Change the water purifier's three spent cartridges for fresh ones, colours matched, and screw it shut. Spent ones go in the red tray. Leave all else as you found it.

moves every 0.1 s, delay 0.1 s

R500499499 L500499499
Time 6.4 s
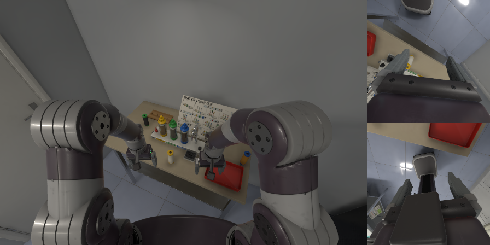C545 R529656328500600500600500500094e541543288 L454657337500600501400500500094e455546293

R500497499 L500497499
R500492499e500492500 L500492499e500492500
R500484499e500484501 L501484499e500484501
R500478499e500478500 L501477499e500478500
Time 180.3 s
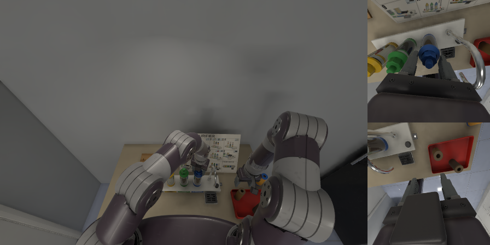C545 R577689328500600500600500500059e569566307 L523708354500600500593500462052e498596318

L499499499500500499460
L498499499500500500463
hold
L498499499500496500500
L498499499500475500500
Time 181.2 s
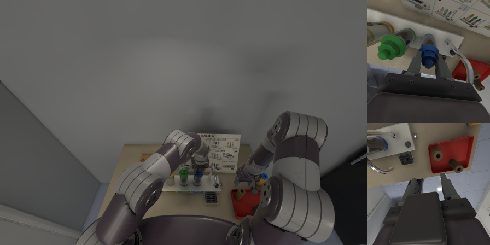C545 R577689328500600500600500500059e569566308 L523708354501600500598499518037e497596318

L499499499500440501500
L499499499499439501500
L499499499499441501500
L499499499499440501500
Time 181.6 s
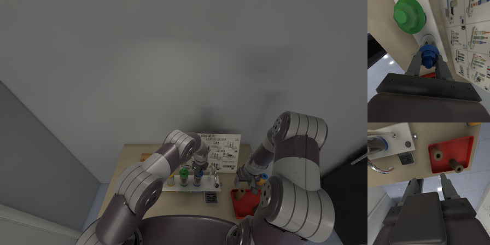C545 R577689328500600500600500500059e569566308 L524707354501600501547499588037e498596318

L499499500499440501500
L499499500499439501500
L499499500499440501500
L499499500499440501500
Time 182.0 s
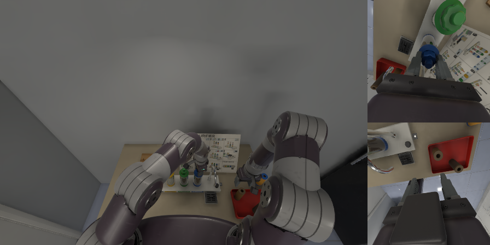C545 R577689328500600500600500500059e569566308 L523707354501600501461499592037e498596319

L499499500499440500500
L499499500499439500500
L499499501499440500500
L499499501499440500500
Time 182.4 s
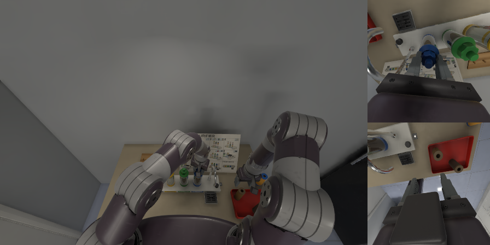C545 R577689328500600500600500500059e569566308 L523707354500600501404500527037e498596318

L499499501499440500500
L498499501499440500500
L498499501500439500500
L498499501500439500500
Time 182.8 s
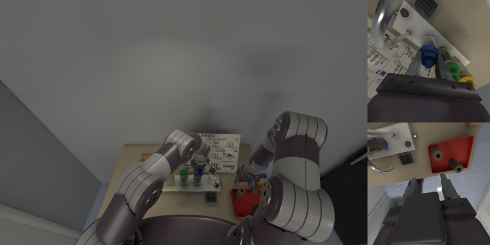C545 R577689328500600500600500500059e569566308 L524707354500600501418500443037e498596319

L498499500500439500500
L498499500500439501500
L498499500500440501500
L498499500500440501500
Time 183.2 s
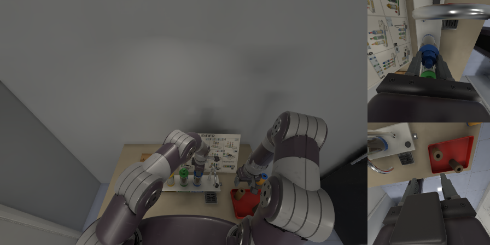C545 R577689328500600500600500500059e568566308 L524707354500600501493501400037e497596318

L498499500499444501500
L498499500499465501500
L498499499499487500500
hold
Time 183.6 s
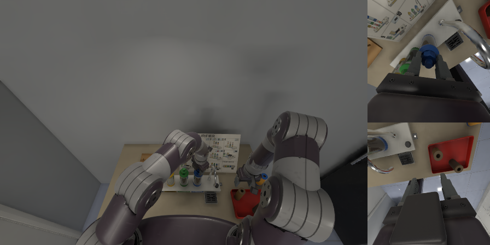C545 R577689328500600500600500500059e569566308 L524707355500600501563500422037e497596319

hold
L498499499499500500512
hold
hold
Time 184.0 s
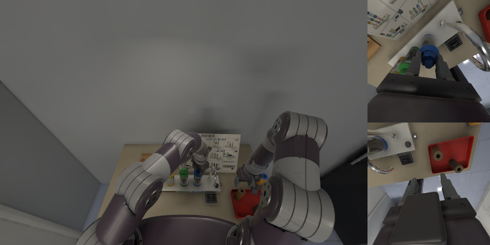C545 R577689328500600500600500500059e569566308 L523707354500600501565500424049e497596318

L499499499
L499499499500505500500
L499499499500525500500
L499499498500547500500
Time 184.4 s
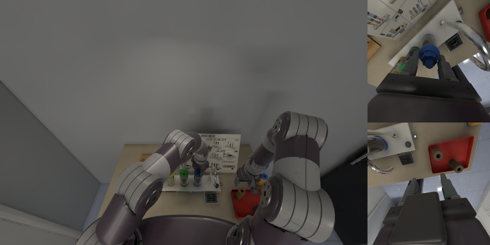C545 R577689328500600500600500500059e569566307 L524707354500600500562500422049e498596318

L499499499500558499500
L499499499500560499500
L499499499500561499500
L499499499500561499500
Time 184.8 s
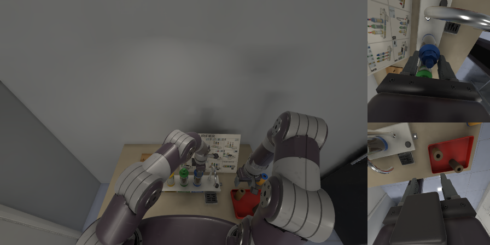C545 R577689328500600500600500500059e569566307 L523707354500600500490500400049e498596318

L499499499500561499500
L499499499500561499500
L499499498500560500500
L498499499500561500500
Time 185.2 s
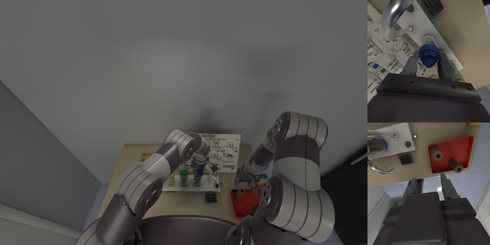C545 R577689328500600500600500500059e569566307 L524707354500600500416500446049e497596318

L498499499500561499500
L499499499500561499500
L499499499500560500500
L499499499500560500500
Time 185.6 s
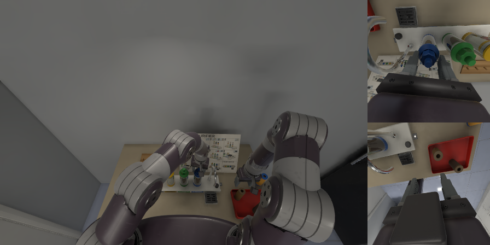C545 R577689328500600500600500500059e569566307 L523707354500600500405500532049e497596318

L499499499500560499500
L499499499500560499500
L499499498500560500500
L499499498500561500500
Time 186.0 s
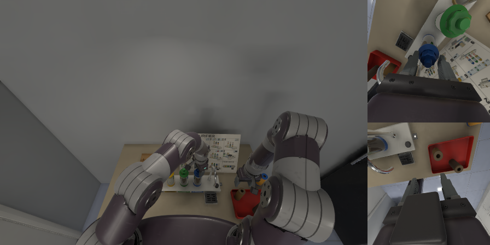C545 R577689328500600500600500500059e569566307 L523707354500600500466500594049e497596318

L499499499500561499500
L499499499500556499500
L499499499501536499500
L499499499501514500460
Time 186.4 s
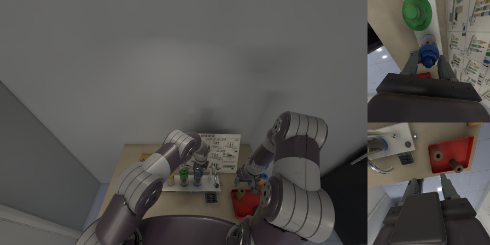C545 R577689328500600500600500500059e569566307 L524707354500600500550500587049e497596318

L498500499500502500460
L499500499500500500460
L499500499500499500490
L499500499500495500490
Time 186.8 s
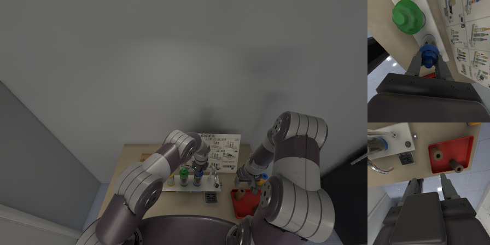C545 R577689328500600500600500500059e569566308 L524707354500600500561500579036e498596318

L499499499500475500490
L499499499500453500500
L499499499500441500500
L499499500500439501500
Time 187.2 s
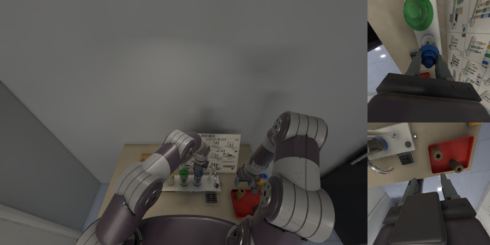C545 R577689328500600500600500500059e569566308 L524707354500600500529500596036e498596318

L499499500500440501500
L499499500500440501500
L499499500500440501500
L499499500500439501500
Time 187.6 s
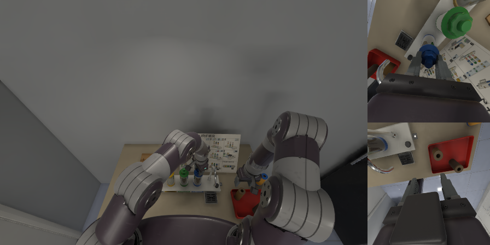C545 R577689328500600500600500500059e569566308 L524707354500600500444500583036e498596318

L499499500500439501500
L499499500500439501500
L499499500499439501500
L498499500499440501500
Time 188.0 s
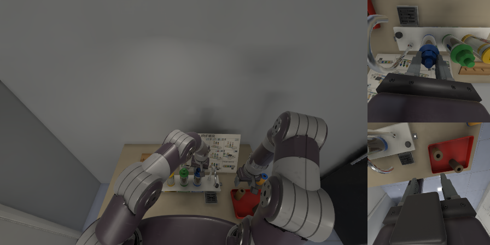C545 R577689328500600500600500500059e569566308 L524706354501600501400501506036e497595318

L498499500499439501500
L498499500499440501500
L498499500499440501500
L498499500499440501500
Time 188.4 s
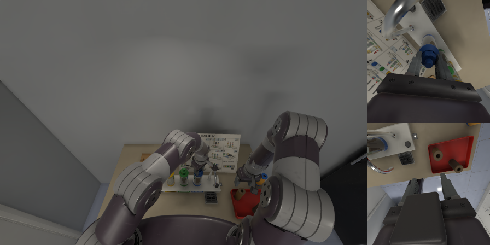C545 R577689328500600500600500500059e569566308 L524706354501600501433501426036e497595318

L498499500499440501500
L498499500499440501500
L498499500499440501500
L498499499498443501500
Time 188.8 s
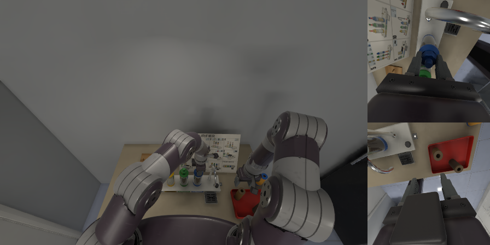C545 R577689328500600500600500500059e569566308 L524706354501600501515501401036e497595318

L498499499498464501500
hold
L498499499499498500500
hold
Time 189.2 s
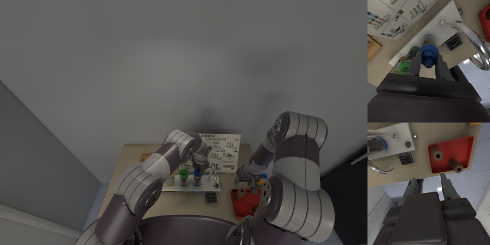C545 R577689328500600500600500500059e569566308 L524706354500600501564501423036e497595318

hold
L498499499499501500512
hold
hold
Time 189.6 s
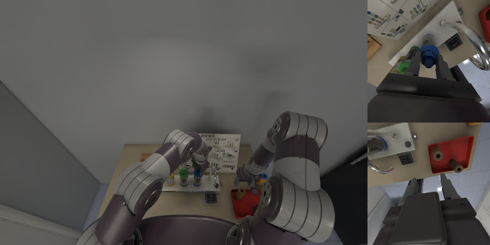C545 R577689328500600500600500500059e569566308 L523706354500600501564501423048e497595318

hold
L499499499500504500500
L499499499500525500500
L499499499500547499500
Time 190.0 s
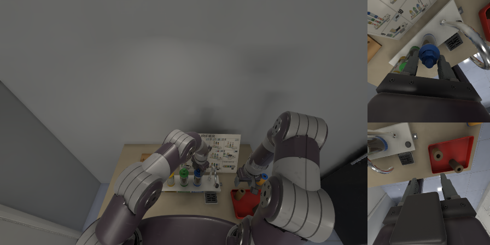C545 R577689328500600500600500500059e569566307 L523706354500600500562500422048e498595318

L499500499500558499500
L499500499500560499500
L499499499500561499500
L499499499500561499500
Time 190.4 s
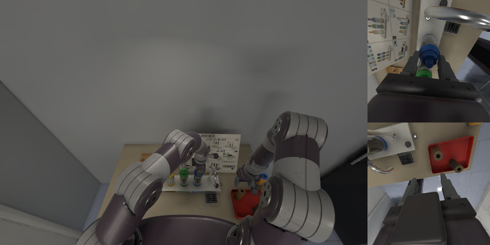C545 R577689328500600500600500500059e569566307 L523706354500600500490500400048e497595318

L499499498500560500500
L499499498500561500500
L499499499500561499500
L499499499500560499500
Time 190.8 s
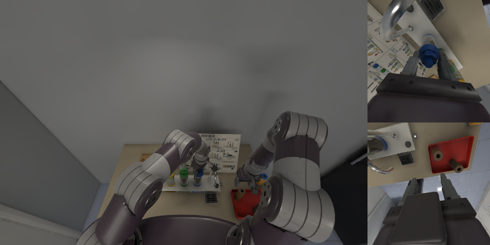C545 R577689328500600500600500500059e569566307 L524706354500600500415500447048e498595318

L498499499500561500500
L498499499500560500500
L499499499500560500500
L499499499500561499500
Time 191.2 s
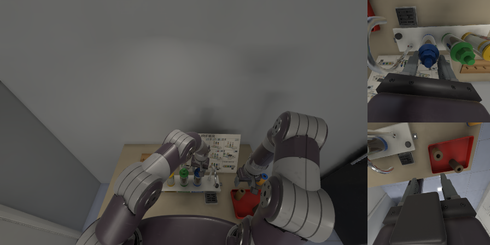C545 R577689328500600500600500500059e569566307 L523706354500600500405500532048e497595318

L499499499500561499500
L499499499500560500500
L499499499500560500500
L499499499500561499500
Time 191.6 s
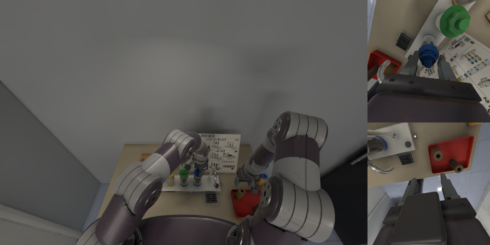C545 R577689328500600500600500500059e569566307 L523706354500600500466500594048e497595318

L499499499500561499500
L499499499500557500500
L499499499500536500500
L499499499500513499460
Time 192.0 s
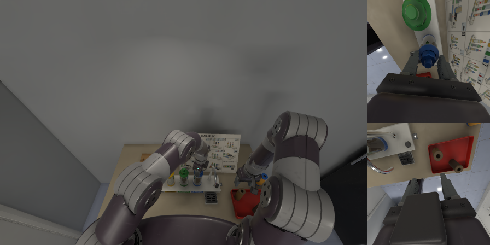C545 R577689328500600500600500500059e569566307 L524706354500600500551500586048e497596318

L499499499501502499460
L499499499501499500460
L499499499501499500490
L499499499501496500490
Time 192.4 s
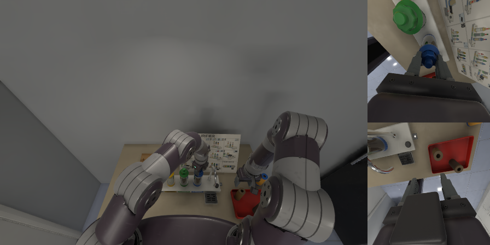C545 R577689328500600500600500500059e569566308 L524706354500600499561500580037e497595318

L499499499501475500490
L499499499501452500500
L499499500501441501500
L499499500500440501500
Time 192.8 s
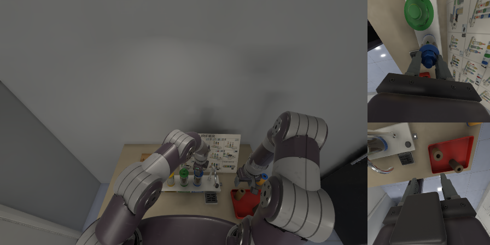C545 R577689328500600500600500500059e569566307 L523706354500600500528500596037e497595318

L499499500500439501500
L499499500500440501500
L499499500500439501500
L499499500500439501500
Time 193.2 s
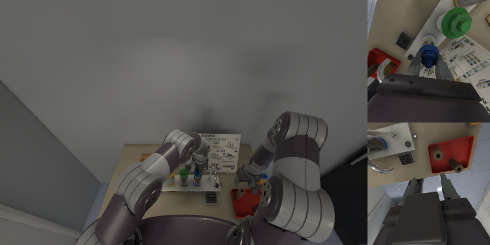C545 R577689328500600500600500500059e569566308 L524706354501600500443500582037e497595318

L499499500500439501500
L499499500500440501500
L499499500499440501500
L498499500499440501500
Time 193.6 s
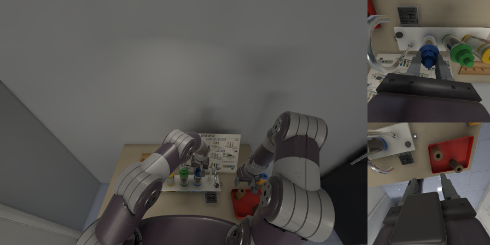C545 R577689328500600500600500500059e569566308 L524706354501600501400501507037e497595318

L498499500499440501500
L498499500499439502500
L498499500499439502500
L498499500499440501500
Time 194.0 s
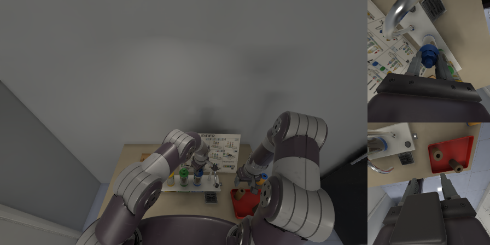C545 R577689328500600500600500500059e569566308 L524706354501600501433501426037e497595318

L498499500499440501500
L498499500498439501500
L498499500498440501500
L498499499498444501500
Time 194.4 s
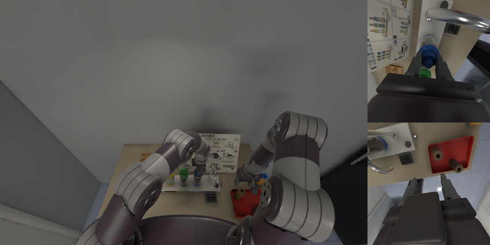C545 R577689328500600500600500500059e569566308 L524706354501600501515501401037e497595318

L498499499498464500500
L498499499498487500500
hold
hold
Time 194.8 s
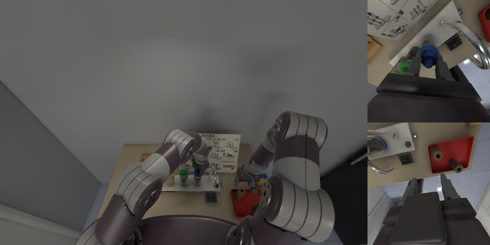C545 R577689328500600500600500500059e569566308 L524706354500600501564501423037e497595318

L498499499499500500512
hold
hold
hold
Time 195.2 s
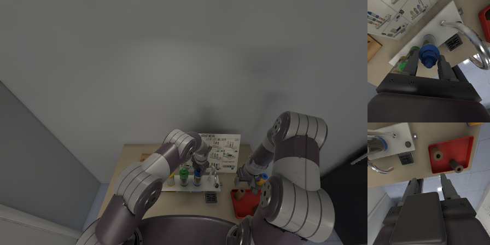C545 R577689328500600500600500500059e569566307 L523706354500600501564501423049e497595318

L499499498499504500500
L499499498500525500500
L499499499500547499500
L499499499500559499500
